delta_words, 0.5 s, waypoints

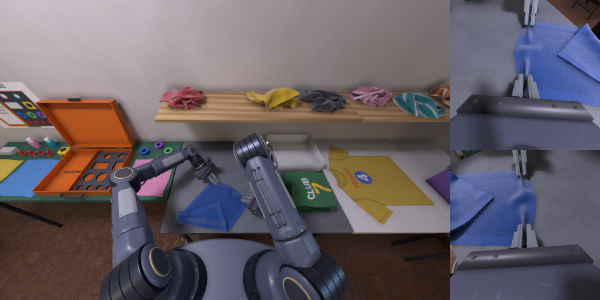R 100 753 329, -61 67 42, 56 0 83, 6. L -51 753 432, 62 68 -41, -56 1 -83, 7. Base. Head 0 48. Camera 771, 0 74 67, 100 0 0

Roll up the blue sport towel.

R up 10 ccw 1 open 1 L left 4 up 10 tipleft 1 open 1 B500500500 E501500
